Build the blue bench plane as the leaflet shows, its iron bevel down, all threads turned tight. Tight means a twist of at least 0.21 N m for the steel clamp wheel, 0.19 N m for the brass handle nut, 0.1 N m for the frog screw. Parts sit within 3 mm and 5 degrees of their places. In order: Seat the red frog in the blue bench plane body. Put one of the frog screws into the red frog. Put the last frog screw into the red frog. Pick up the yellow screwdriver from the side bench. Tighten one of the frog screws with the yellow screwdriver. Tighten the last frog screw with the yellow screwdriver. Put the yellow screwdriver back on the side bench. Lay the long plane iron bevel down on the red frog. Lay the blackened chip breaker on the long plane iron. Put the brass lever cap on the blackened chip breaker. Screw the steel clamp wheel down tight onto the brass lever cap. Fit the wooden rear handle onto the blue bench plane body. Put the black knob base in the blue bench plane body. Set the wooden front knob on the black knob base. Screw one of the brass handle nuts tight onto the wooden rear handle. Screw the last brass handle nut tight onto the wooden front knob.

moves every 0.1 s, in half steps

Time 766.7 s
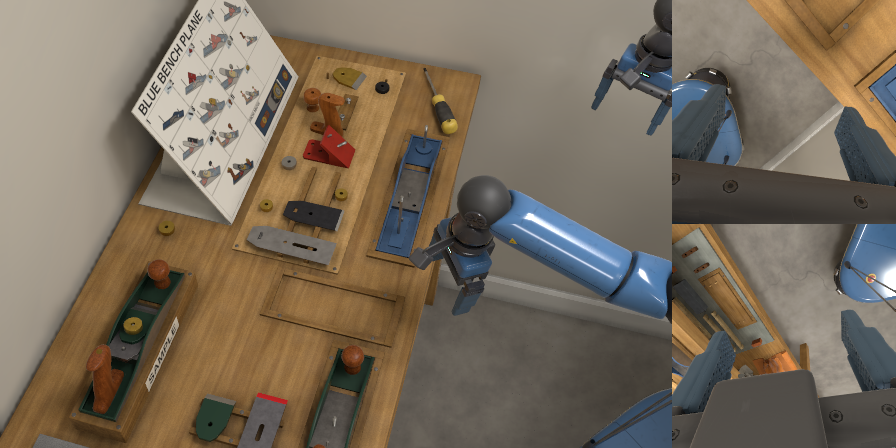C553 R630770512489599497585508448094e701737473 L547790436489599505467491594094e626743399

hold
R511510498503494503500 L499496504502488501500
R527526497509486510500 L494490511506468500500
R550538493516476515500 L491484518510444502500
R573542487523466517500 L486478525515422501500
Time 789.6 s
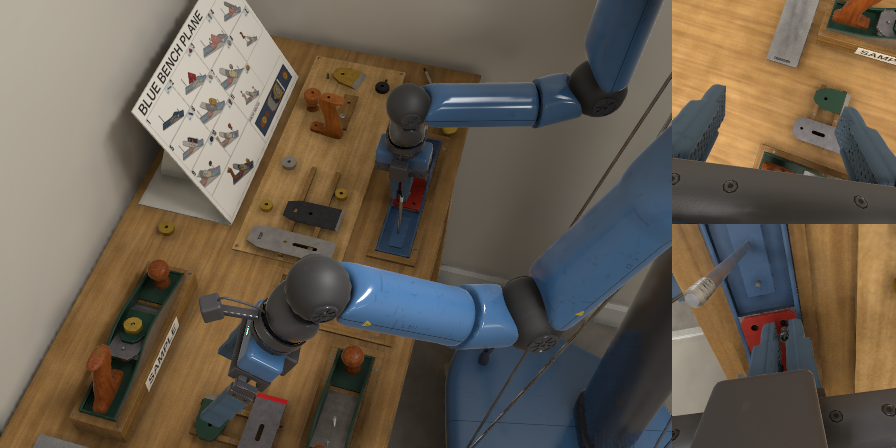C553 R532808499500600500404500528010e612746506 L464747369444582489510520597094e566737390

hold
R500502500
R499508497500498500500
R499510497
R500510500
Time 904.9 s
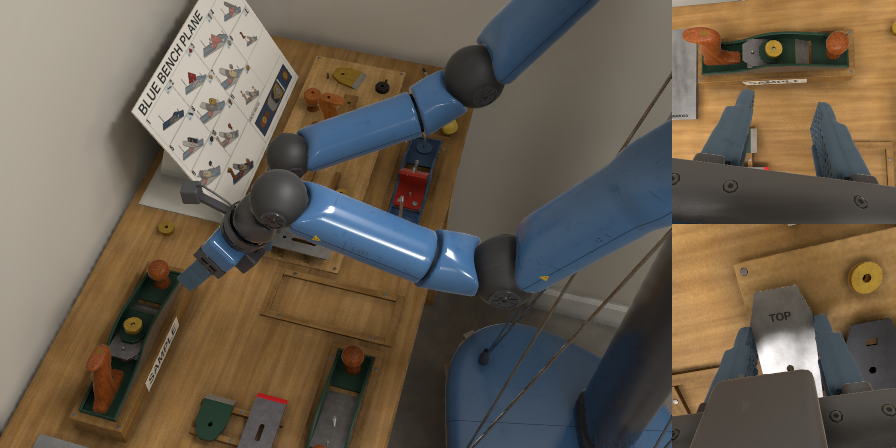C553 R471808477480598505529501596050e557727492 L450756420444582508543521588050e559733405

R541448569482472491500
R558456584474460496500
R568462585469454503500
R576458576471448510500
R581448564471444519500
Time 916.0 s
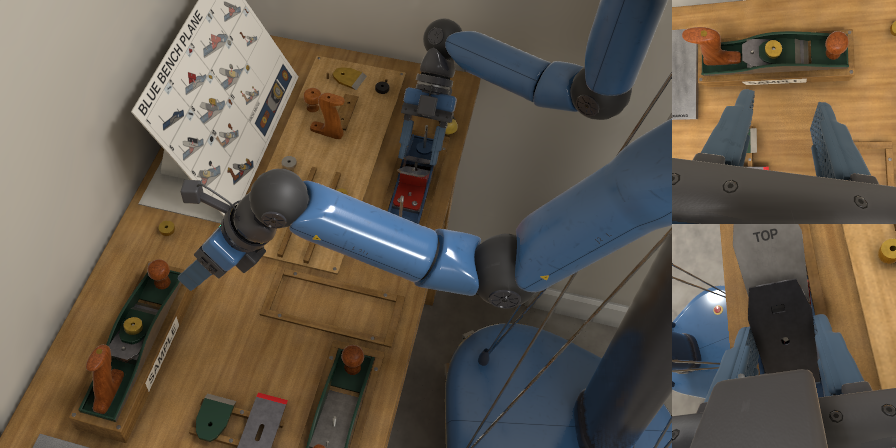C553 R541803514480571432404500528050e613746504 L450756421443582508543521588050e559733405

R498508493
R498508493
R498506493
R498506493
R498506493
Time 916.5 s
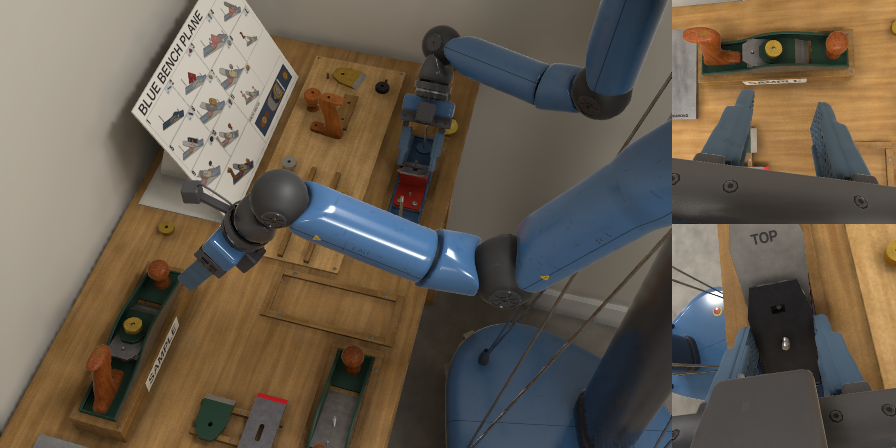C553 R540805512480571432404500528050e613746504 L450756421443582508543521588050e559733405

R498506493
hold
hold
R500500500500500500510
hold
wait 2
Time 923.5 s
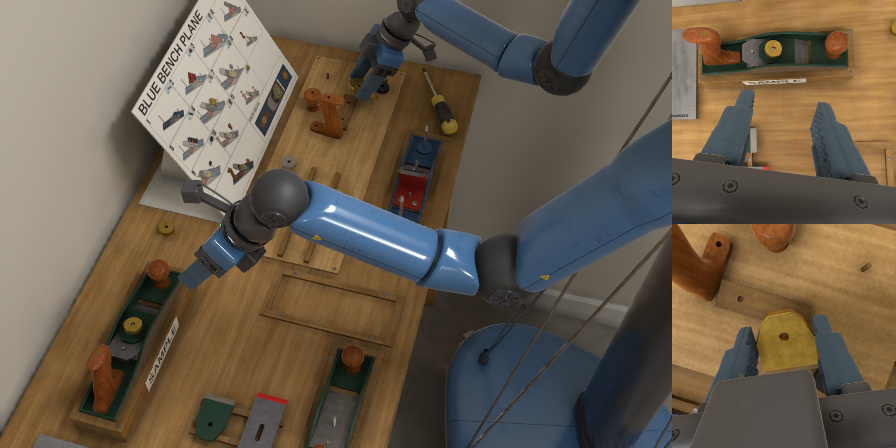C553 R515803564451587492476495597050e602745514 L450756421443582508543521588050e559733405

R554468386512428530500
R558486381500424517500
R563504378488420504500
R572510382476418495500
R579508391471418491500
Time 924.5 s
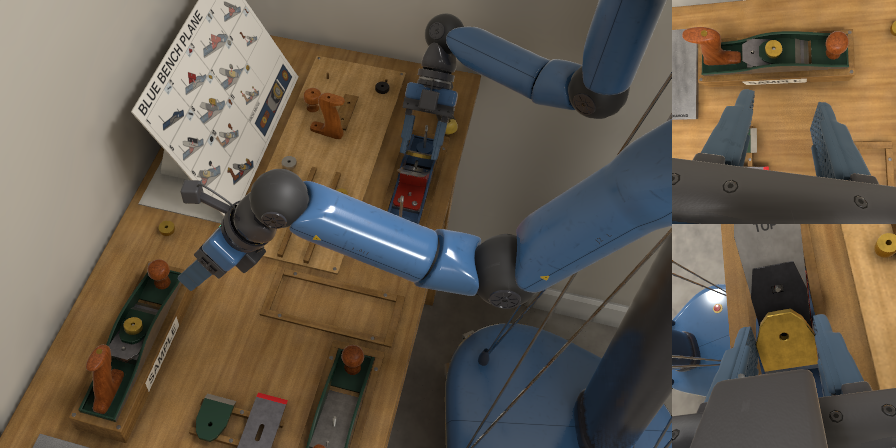C553 R541802517480571432404499527050e612746505 L450756420443582508543521588050e559733405

hold
hold
hold
R500500500
hold
R500500500
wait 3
R500500496
R499502491
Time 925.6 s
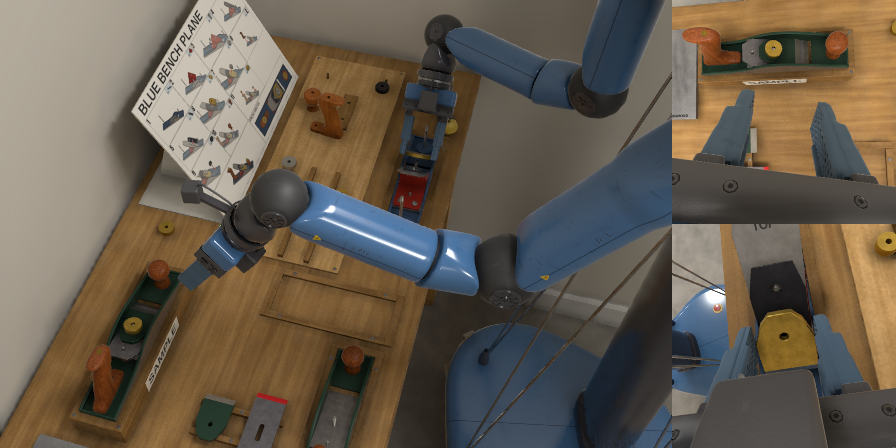C553 R541802517480571432404500528050e612746505 L450756421443582508543521588050e559733405

R497504490
R499506491
R498506493
R498506493
R498506493
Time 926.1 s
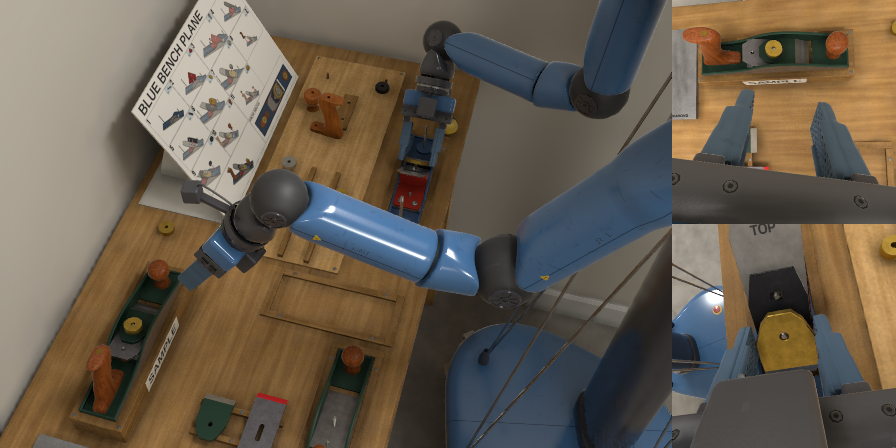C553 R540804514480571432404500528050e612746504 L450756420443582508543521588050e559733405

R499506491
R499506491
R498506493
R500504496
hold
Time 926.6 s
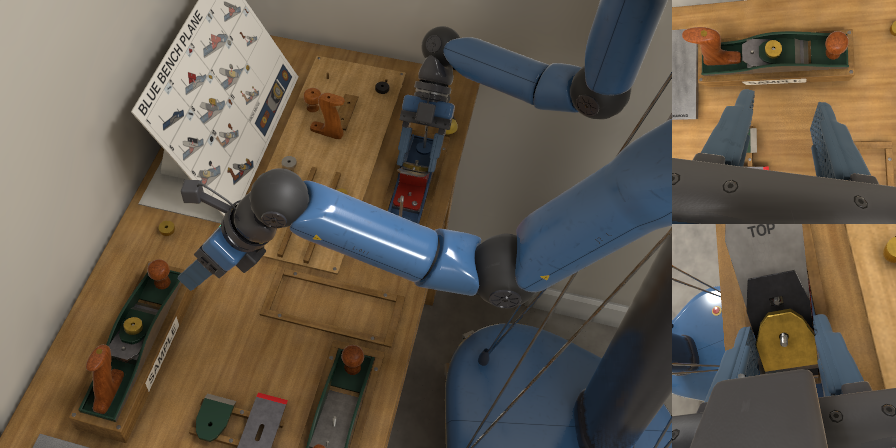C553 R540806513480571432404500528050e613746504 L450756421443582508543521588050e559733405

hold
R500498500
hold
hold
hold
R500500500500500500510
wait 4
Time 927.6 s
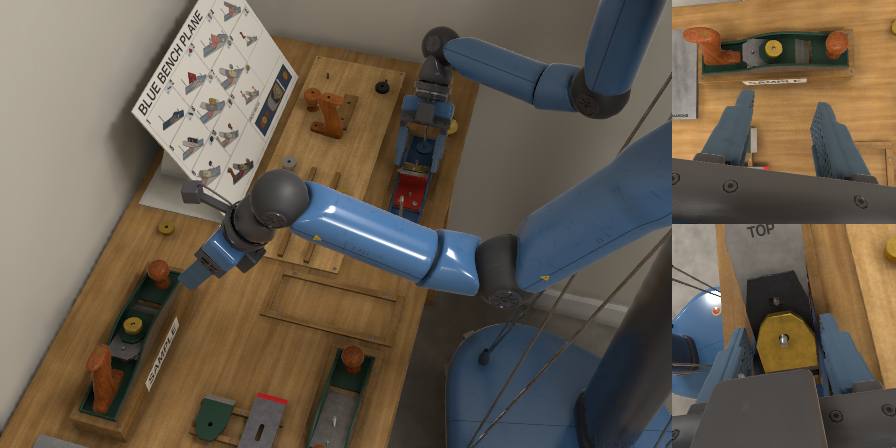C553 R540806513480571432404500528060e613746504 L450756420443582508543521588050e559733405

hold
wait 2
R506482517
R504466536502500501486
R475472550517500506500
R438488556536500513500
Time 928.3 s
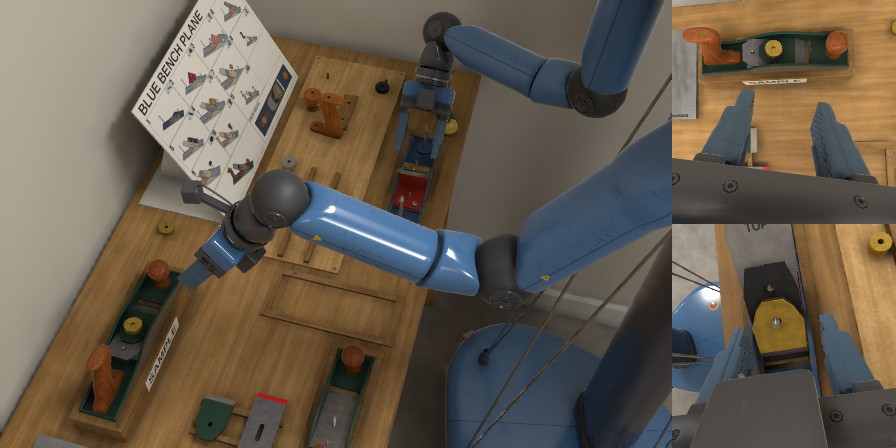C553 R540801518479572434404498528060e611746505 L450756420443582508543521588050e559733405

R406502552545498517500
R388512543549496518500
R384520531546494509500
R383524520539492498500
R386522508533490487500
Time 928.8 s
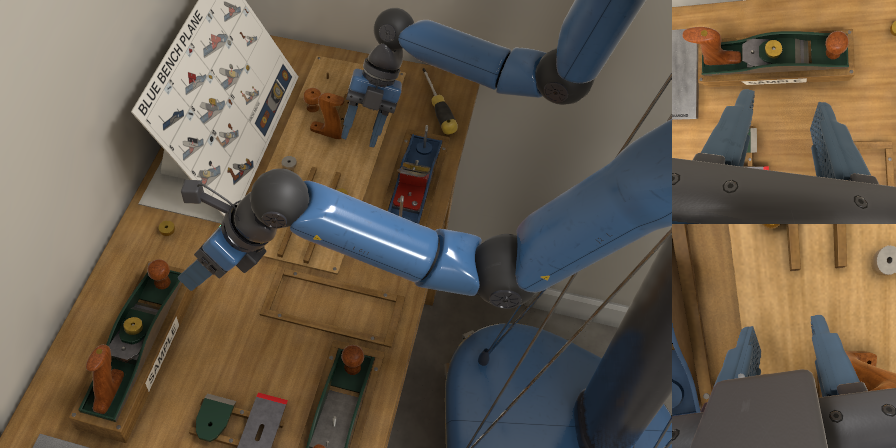C553 R509805530474591469404478517046e596744513 L450756420443582508543521588050e559733405

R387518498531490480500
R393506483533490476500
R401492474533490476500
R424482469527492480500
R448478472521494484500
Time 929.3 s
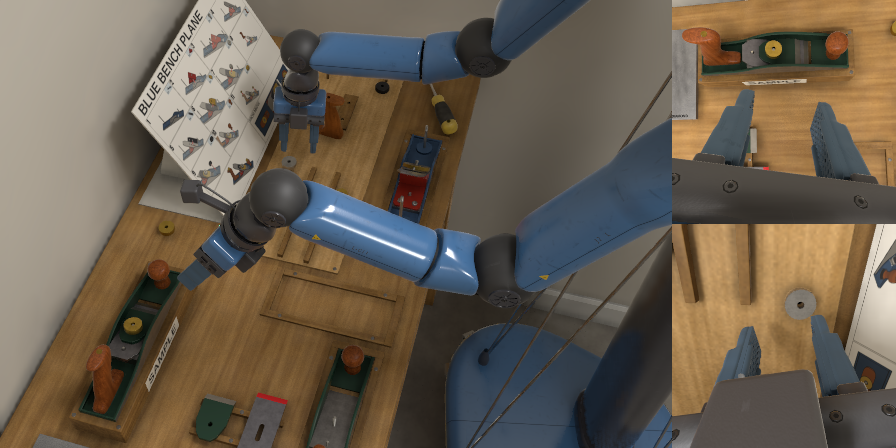C553 R482805526496600495400496503046e562731515 L450756421443582508543521588050e559733405

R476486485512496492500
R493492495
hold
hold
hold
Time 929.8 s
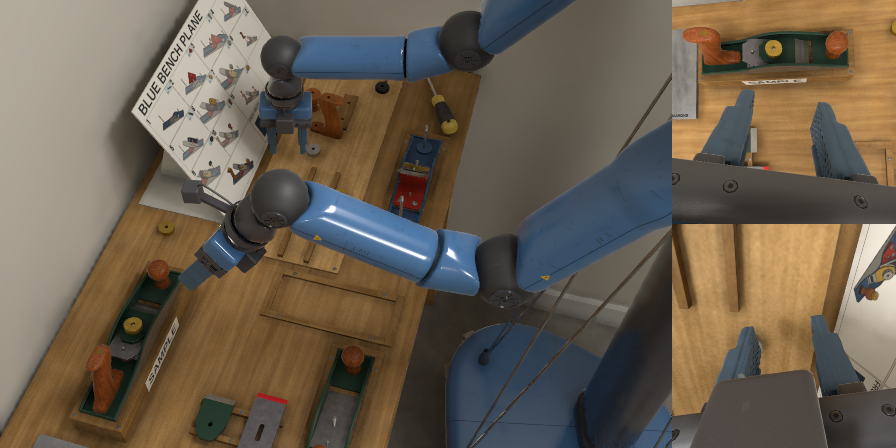C553 R479803524500600500400500502046e556727513 L451756421443582508543521588050e559733405

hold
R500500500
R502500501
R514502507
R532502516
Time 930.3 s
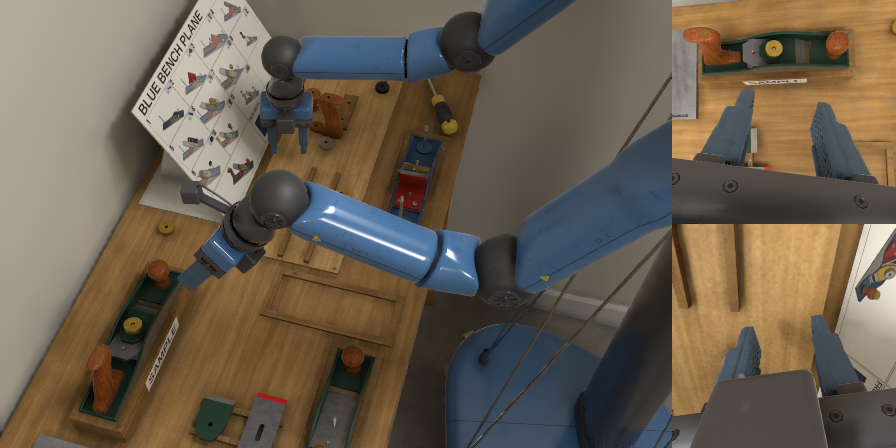C553 R479804524500600500400500502046e557728513 L450756420443582508543521588050e559733405

R553502524
R569500528
R566498523
R552498515
R529498507
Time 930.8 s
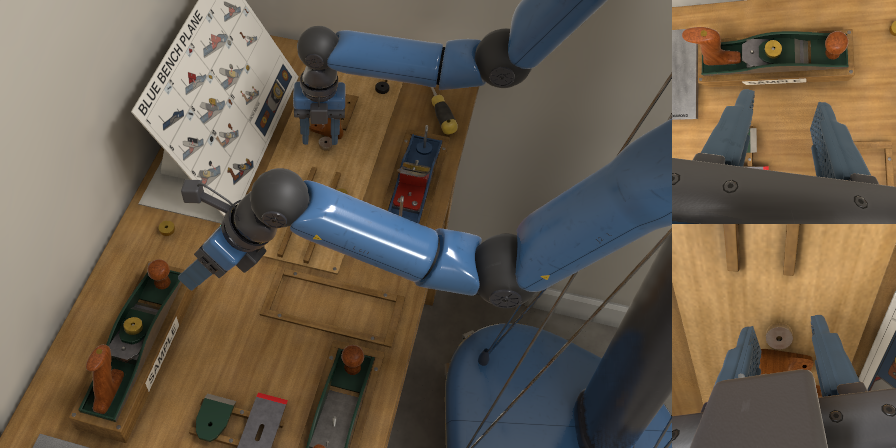C553 R494804530499600500400499502046e573737514 L450756421443582508543521588050e559733405

R510500502
hold
hold
R499504508500514500500
R501510515500530500500
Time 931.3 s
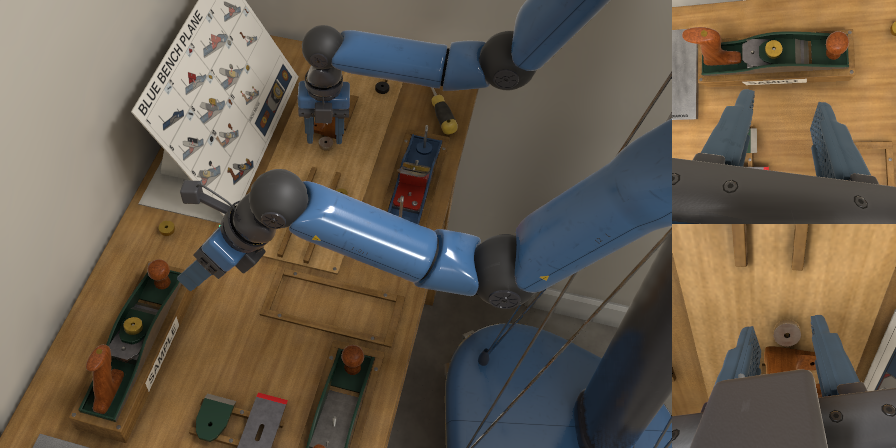C553 R496804531500600500400500506046e574738514 L450756420443582508543521588050e559733405

R500514522500542500500
R500518523500546500500
R500526517500534500500
R499532508500518500500
R501534503500508500500
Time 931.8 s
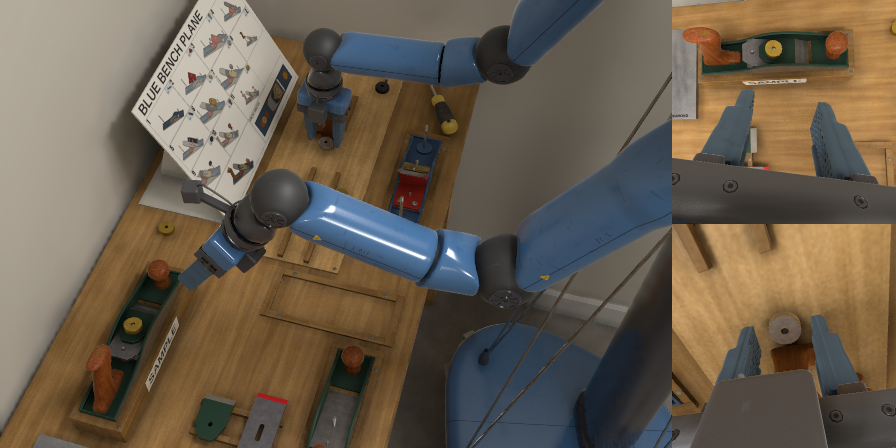C553 R496811536500600500407500537046e572737516 L450756421443582508543521588050e559733405

R502530501
R500518500
hold
hold
hold
hold
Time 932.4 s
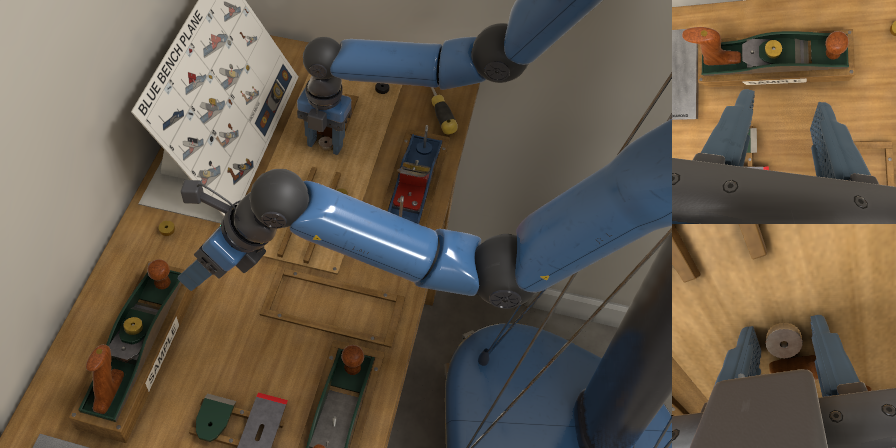C553 R496815536500600500408500538046e571736516 L450756420443582508543521588050e559733405

hold
R502500501500500500480
hold
R500498500
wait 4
R500500500500500500496
hold
hold
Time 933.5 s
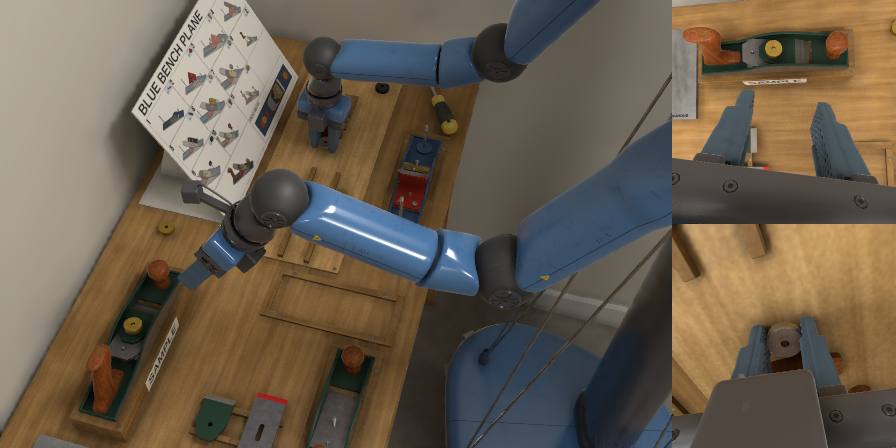C553 R496815536500600500408500538029e571736516 L450756420443582508543521588050e559733405

R500474500
R500448500
R500430500
R503420499
R506420500497496503500
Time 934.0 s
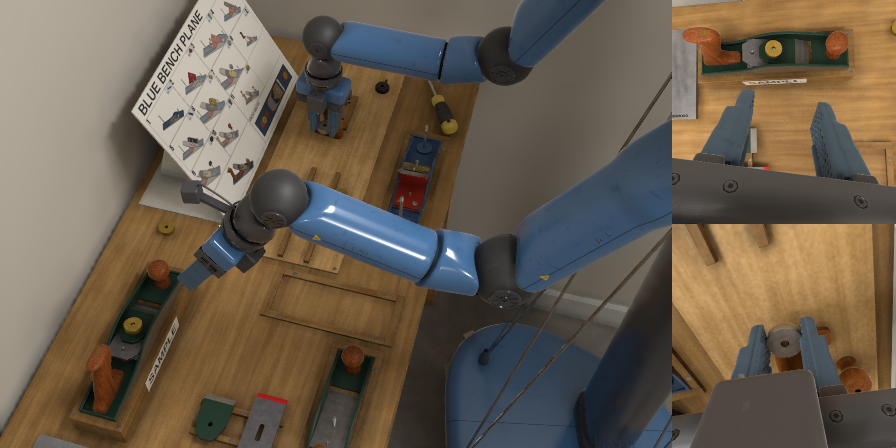C553 R496801536500600500408500538029e574737515 L450756421443582508543521588050e559733405

R510424502495492509500
R522416504492484521500
R540408502487472529500
R568422496484460532500
R588452486481450527500
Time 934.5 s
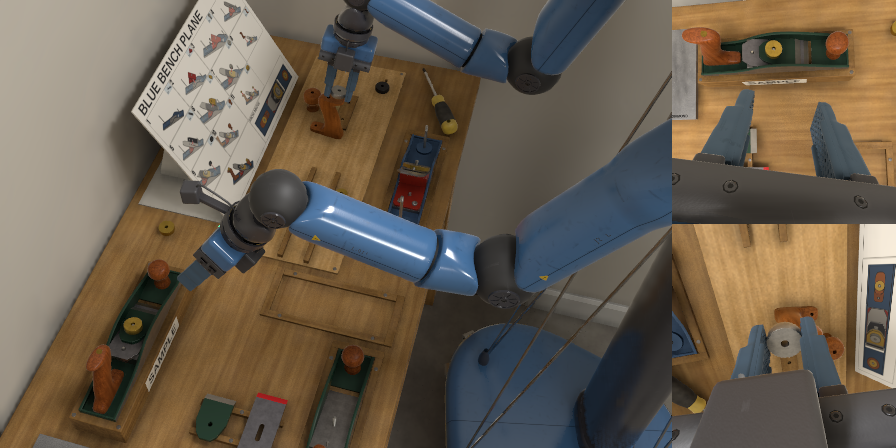C553 R505778536480597488403483519029e589743514 L450756421444582508543521588050e559733405

R596502476476446519500
R596544472470444512500
R588568465466448511500
R581574460466454511500
R578570452464462516500
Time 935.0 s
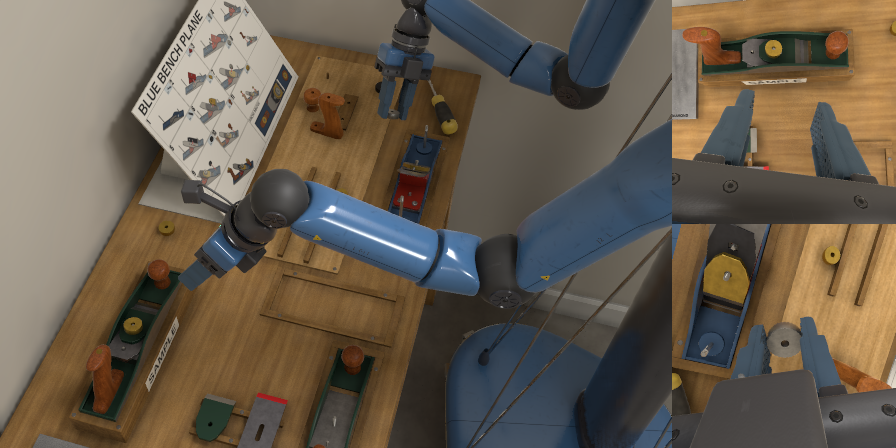C553 R530789527481586452408468479029e606746509 L450756420443582508543521588050e559733405

R573560448464468521500
R552546453474478518500
R526534460485488511500
R508520478493496506500
R500506494
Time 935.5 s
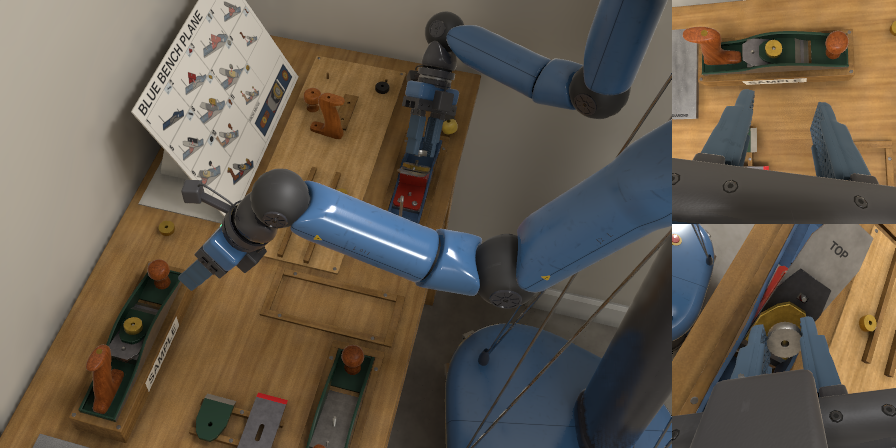C553 R542800516481571432418451472029e612746504 L451756420443582508543521588050e559733405

hold
hold
hold
R501502498500498500500
R500506496
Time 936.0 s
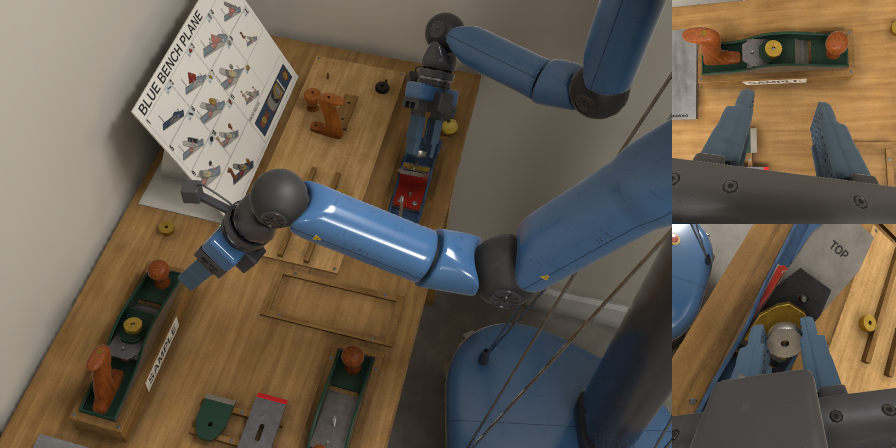C553 R542801516481571432418450471029e612746504 L450756421443582508543521588050e559733405

R498508493
R496506492
R498506493
R498506493
R500504496
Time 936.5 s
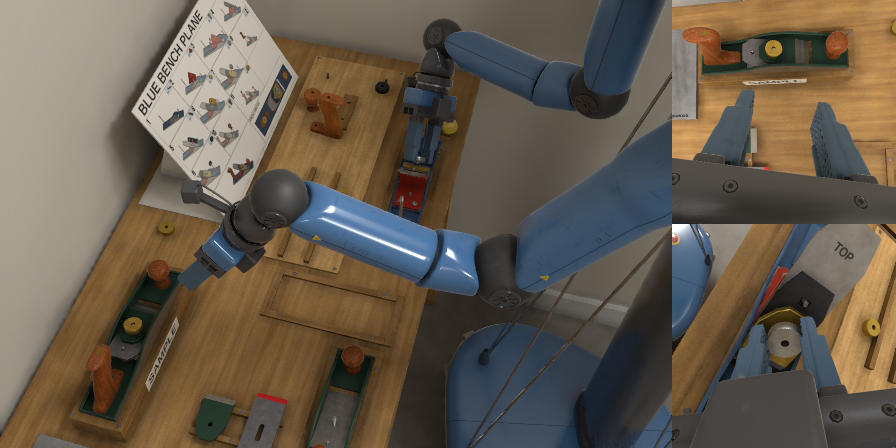C553 R541803514481571432418450471029e613746504 L450756421443582508543521588050e559733405

R500500500
hold
hold
hold
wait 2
R500500500498506495500
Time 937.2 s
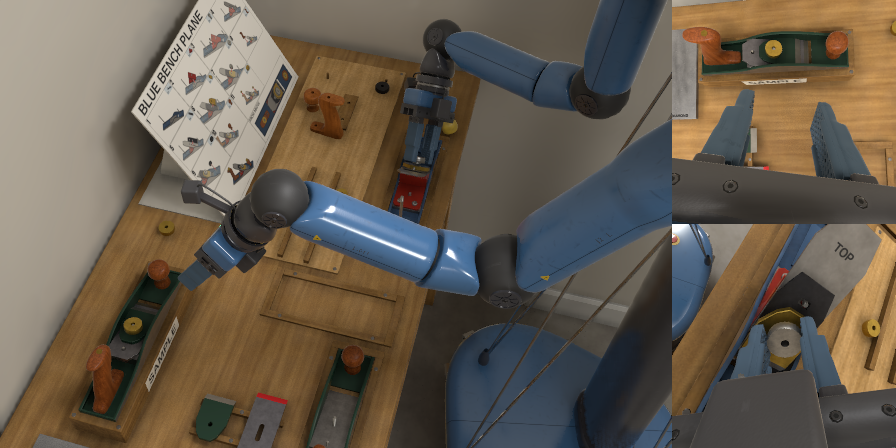C553 R541803514481571432418450472029e613746504 L450756420443582508543521588050e559733405

R500500500491534467500
R500500500483566438500
R499500502479580426500
R499500502478580421500
R499500502478580421500
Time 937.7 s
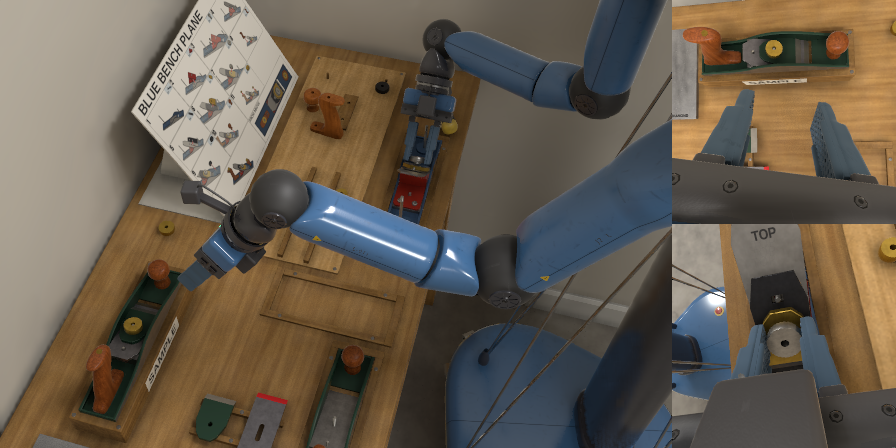C553 R541803514480571432404500528029e612746504 L450756420443582508543521588050e559733405

R499500502478580421500
R499500502478580421500
R499502502478580421500
R499502502478580421500
R501502503478582421500
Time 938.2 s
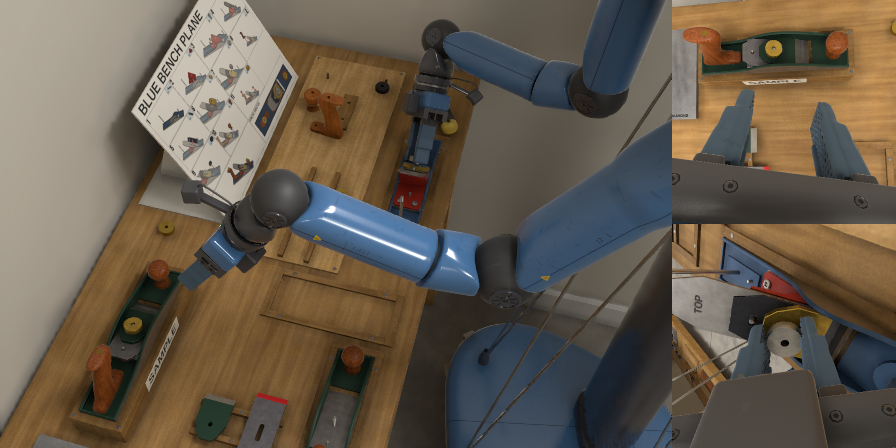C553 R540803515481571432484566573029e612746505 L450756420443582508543521588050e559733405

R501502503478582421500
R501502503478580423500
R499502502479580424500
R499502504480582422500
R500502504478582421500
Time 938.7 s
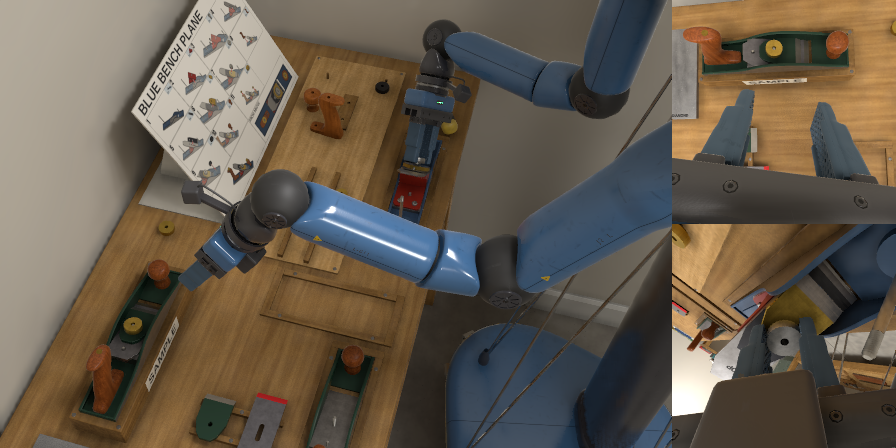C553 R541803514480571432578553533027e612746505 L451756420443582508543521588050e559733405

R501502503478582421500
R501502503478580421500
R503502503478580421500
R503502503478580421500
R504502501480580422500
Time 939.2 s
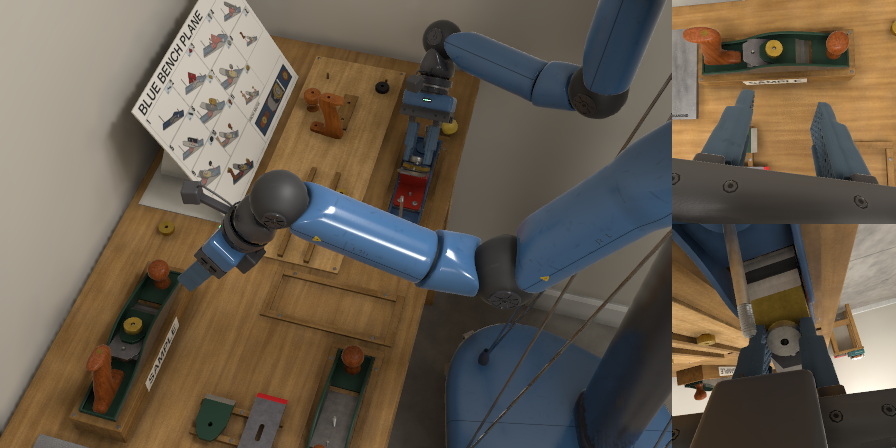C553 R541803514480570431589484458027e612746505 L450756420443582508543521588050e559733405

R504502501480582422500
R504502501478582421500
R504500501478580421500
R504500500478580421500
R504500500478580421500
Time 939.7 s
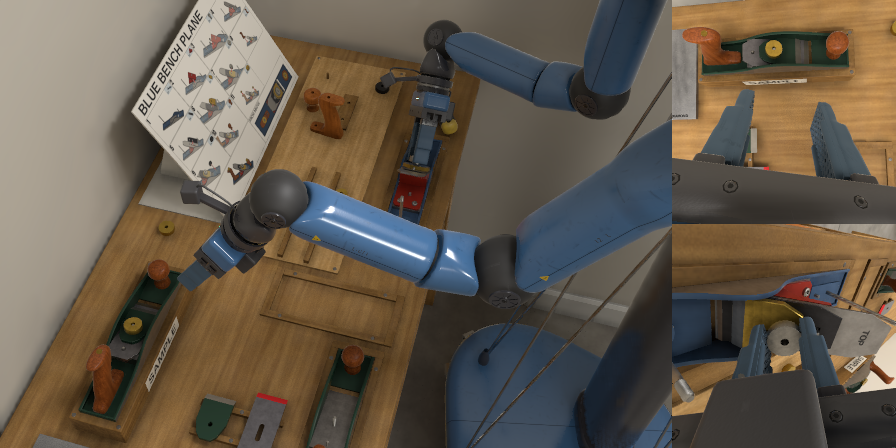C553 R541803514480570432506431427027e613746504 L450756420443582508543521588050e559733405

R504500500479574426500
R504498500487546455500
R504498500496516483500
hold
hold
R502498501500500500500
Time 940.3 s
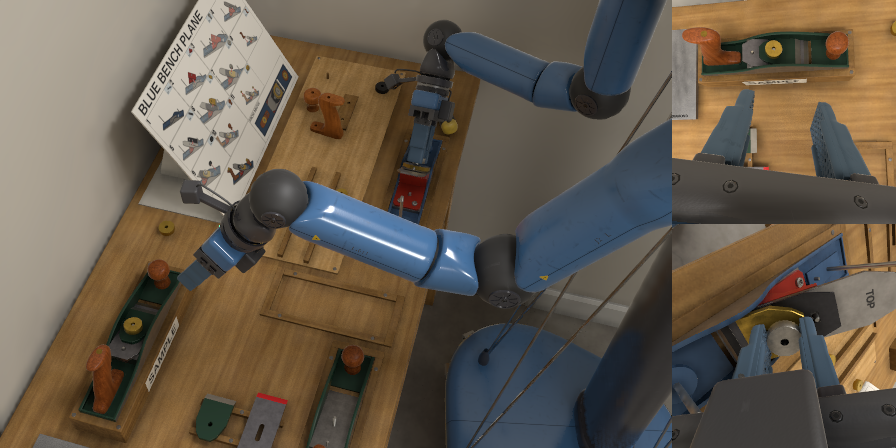C553 R541803514480571432466430437027e613746504 L450756421443582508543521588050e559733405

hold
hold
hold
R500500500500500500500
hold
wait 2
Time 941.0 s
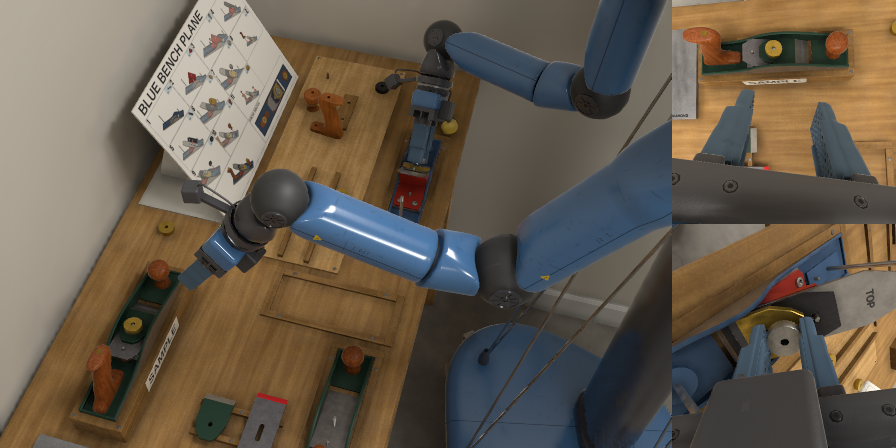C553 R541803514480571432465430438027e613746504 L450756420443582508543521588050e559733405

R500500500500500500509
hold
hold
hold
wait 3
R502498501506478519500
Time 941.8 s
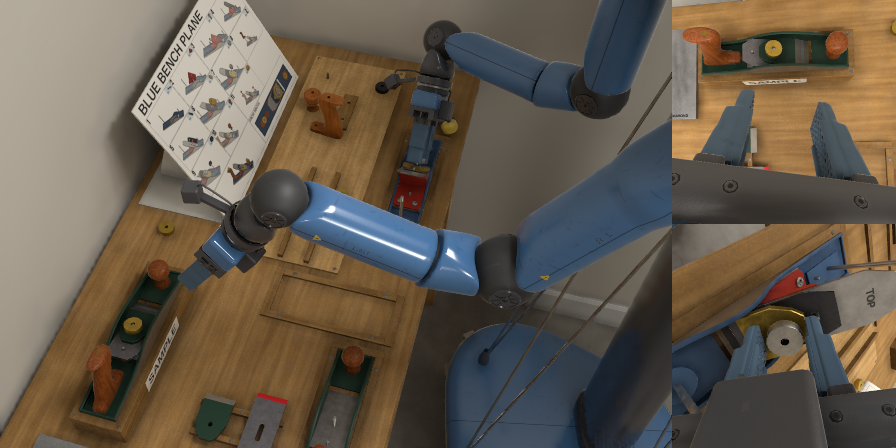C553 R541803514480571432465430438036e613746504 L450756421443582508543521588050e559733405

R502500501515446551500
R500500500519428569500
R500500500521424574500
R500500500522422577500
R500500500522420577500
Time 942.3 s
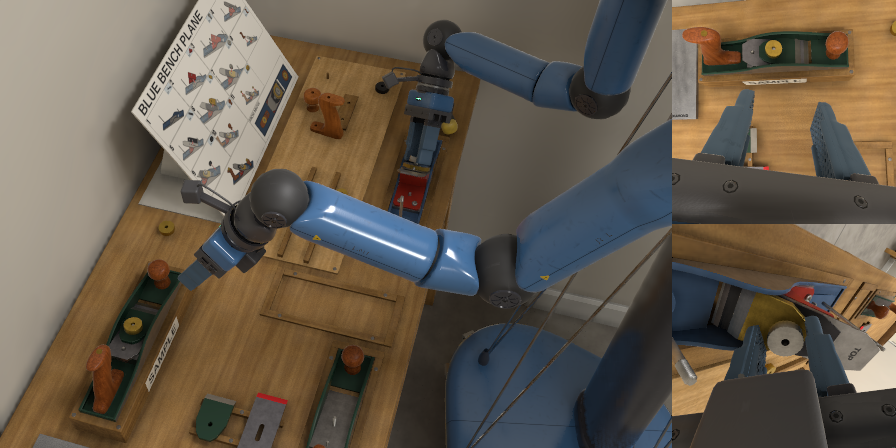C553 R541803515480571432550448431036e613746504 L450756421443582508543521588050e559733405

R500498500522420577500
R500498500522420577500
R500500500521420576500
R500500500521420576500
R500500500522420577500
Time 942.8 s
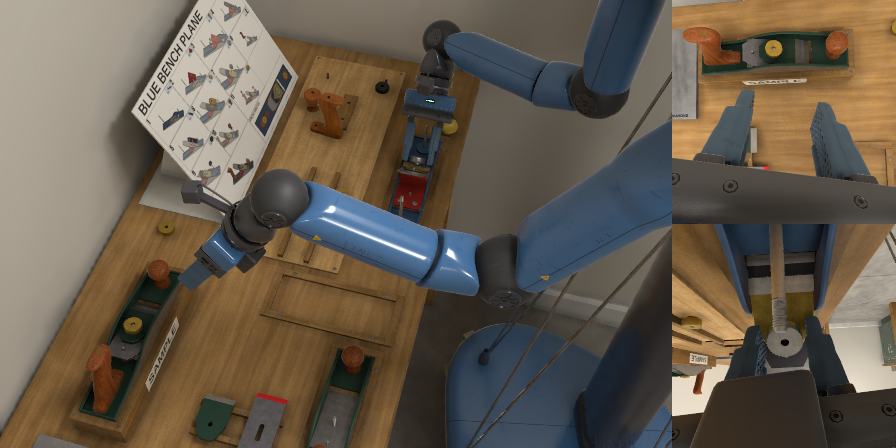C553 R541803514480570432598516489036e612746504 L450756420443582508543521588050e559733405

R502500501522420577500
R502500501522420577500
R500498500521420576500
R500498500521420576500
R500500500522420577500
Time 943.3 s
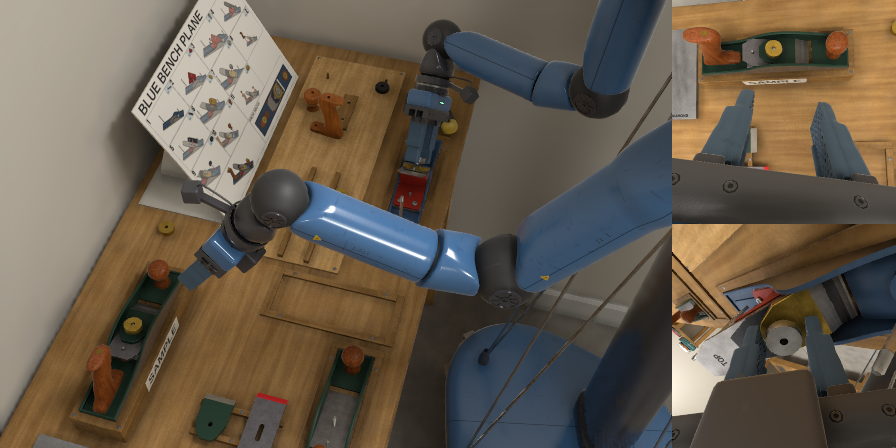C553 R541803515481570432544568558036e612746505 L450756420443582508543521588050e559733405

R500500500522422577500
R500500500522420577500
R500500500522420577500
R500498500522420577500
R501498498521420576500
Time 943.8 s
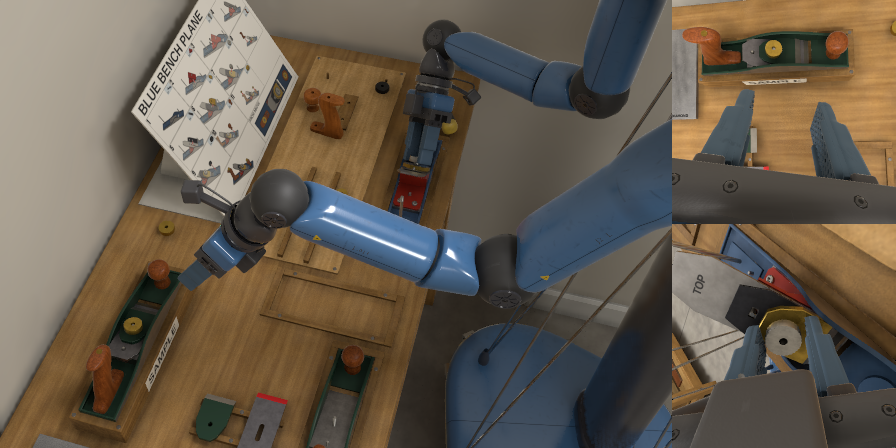C553 R541803515480571432444549567036e612746504 L450756420443582508543521588050e559733405

R501500498521420576500
R500500500516440559490
R500500500508472529500
R502500501
hold
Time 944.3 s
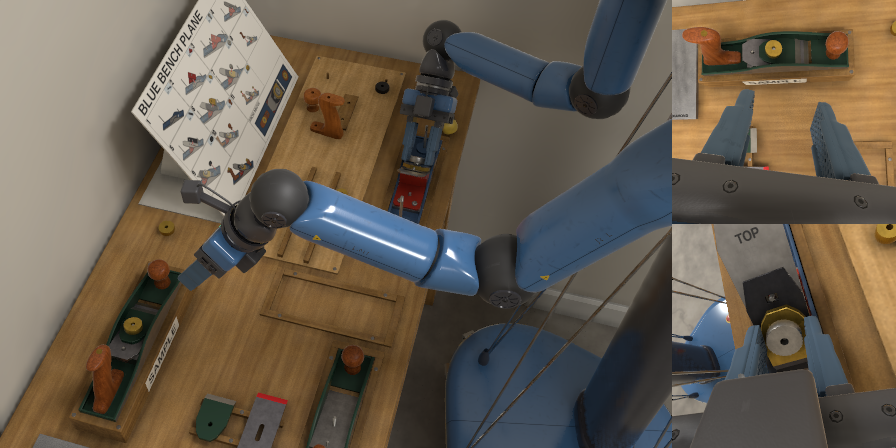C553 R541803514480571432408511538028e612746504 L450756420443582508543521588050e559733405

R500498500500500500500
hold
R500500500496518483500
R500500500486550452500
R500500500479572430500
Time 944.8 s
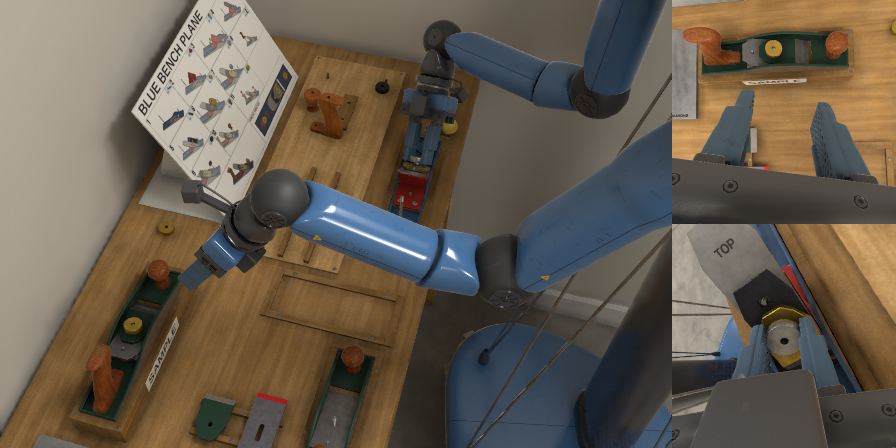C553 R541803514480571432425534557028e612746504 L450756420443582508543521588050e559733405

R500500500478578423500
R500500500478580423500
R500500500479580424500
R500500500478580423500
R499500502478580423500
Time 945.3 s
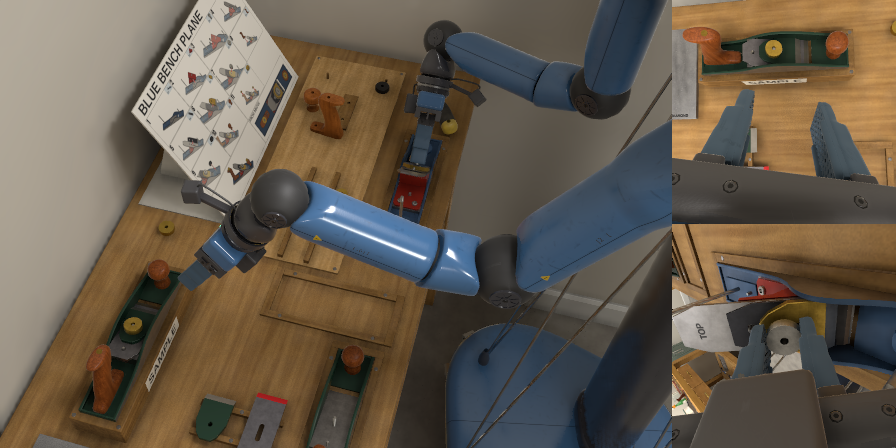C553 R541803514480570432520571568028e613746504 L450756420443582508543521588050e559733405

R499500502478578421500
R499500502478578421500
R499500502479580424500
R499500502479580424500
R499500502478580423500
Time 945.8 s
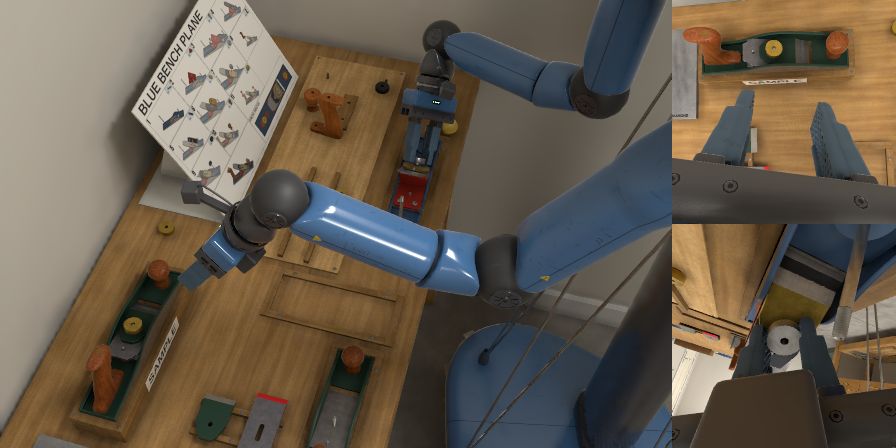C553 R541803514481570432594534508028e612746504 L450756420443582508543521588050e559733405

R499500502478580423500
R501500503480580422500
R501502503480580422500
R502500501479580424500
R502500501479580424500
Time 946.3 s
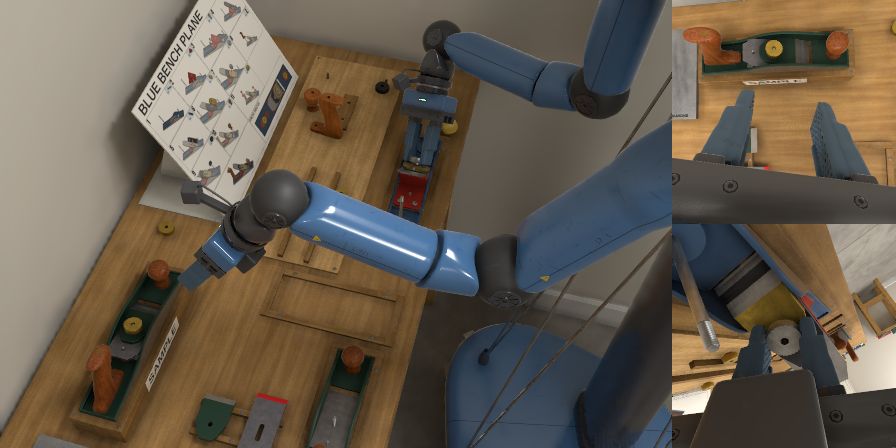C553 R541803514480571432570462440028e612746504 L450756420443582508543521588050e559733405

R502500501478580423500
R502500501478580423500
R502500501478580421500
R502500501478580421500
R502500501484560441500
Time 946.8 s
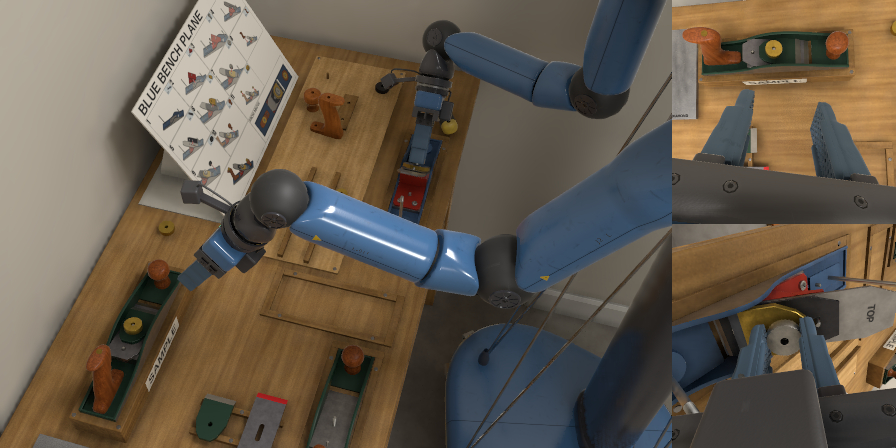C553 R541803514480571432476429434028e612746504 L450756420443582508543521588050e559733405

R502500501493528472500
R502500501498508493500
hold
hold
R502500501500498500509
hold
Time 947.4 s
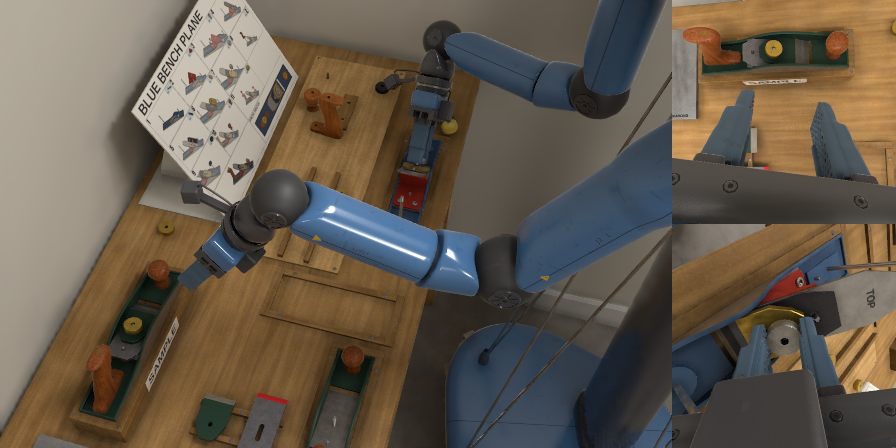C553 R541803514480571432466430437028e612746504 L450756420443582508543521588050e559733405

hold
hold
hold
hold
R500500500506482517500
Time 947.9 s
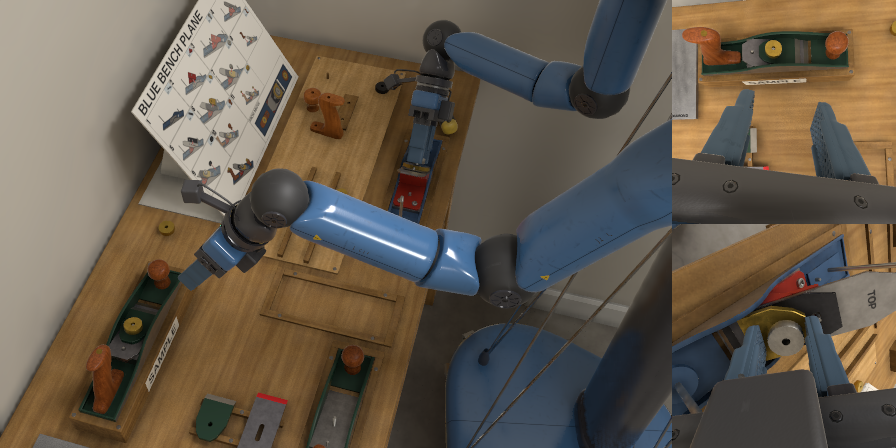C553 R541803514481571432469430436037e612746504 L450756421443582508543521588050e559733405

R500500500514452548500
R500498500519430569500
R500498500521422574500
R500500500521420574500
R500500500521422576500
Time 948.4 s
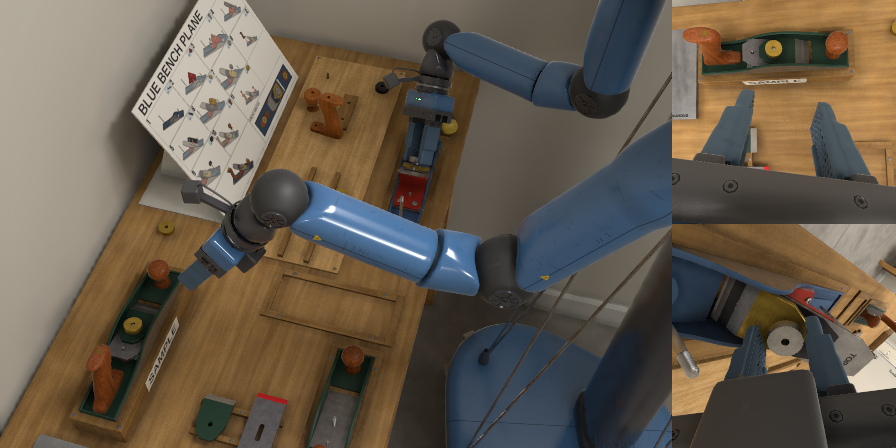C553 R541803514481571432558452434037e612746504 L450756420443582508543521588050e559733405

R500500500521422576500
R500500500522422577500
R500500500522420577500
R501498498521420574500
R500498500521422574500
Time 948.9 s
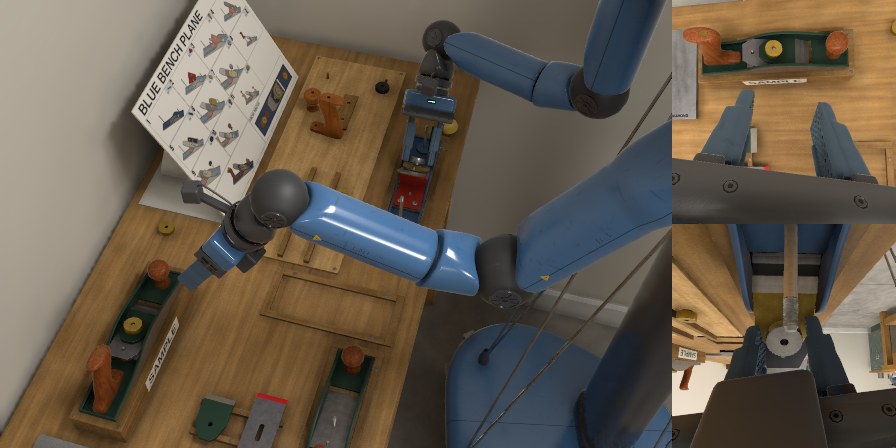C553 R541803514481571432598522495037e612746504 L450756420443582508543521588050e559733405

R500500500521422576500
R500500500521422576500
R500500500521422576500
R502500501522422577500
R502500501523420575500
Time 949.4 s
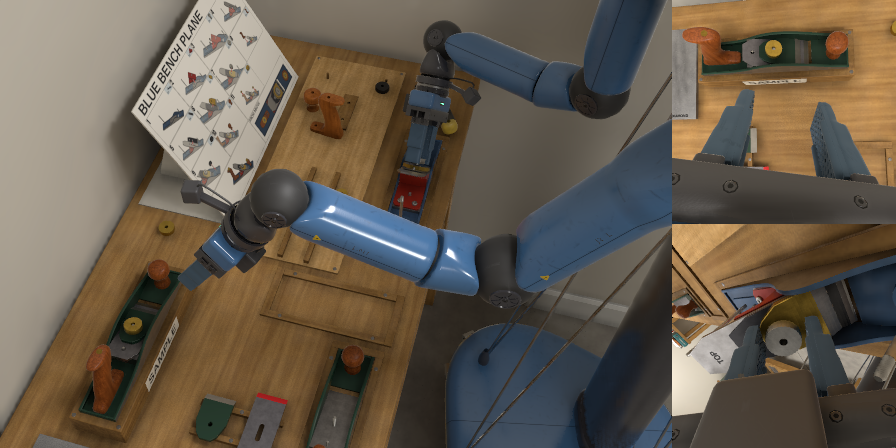C553 R541803514480570432547568556037e612746504 L450756421443582508543521588050e559733405

R500498500523420575500
R500498500521422576500
R500500500521422576500
R500500500521422574500
R500500500523420575500
